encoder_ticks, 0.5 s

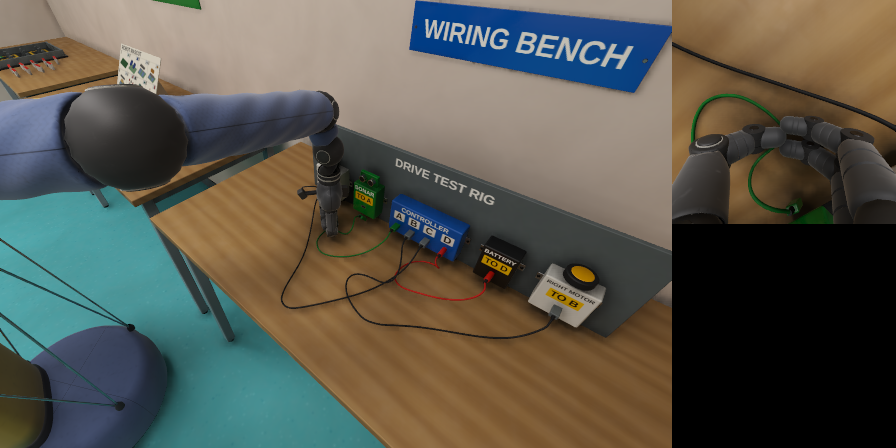R joints 99 40 -117 72 -72 13 64, 909 -438 1, -1 0 -100, 53 85 0, 0, tips 0 -9 158, 15 5 159, -15 5 159. Torso joints 604. Base. Camera 501 -992 648, 45 58 -67, 78 -62 -1
3174,2508,718,2863,1227,2196,2775,0,0,-9,158,15,5,159,-15,5,159,604,0,0,2048

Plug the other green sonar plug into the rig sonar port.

3191,2541,717,2911,1220,2186,2746,0,0,-3,153,15,-2,156,-15,0,156,604,0,0,2048
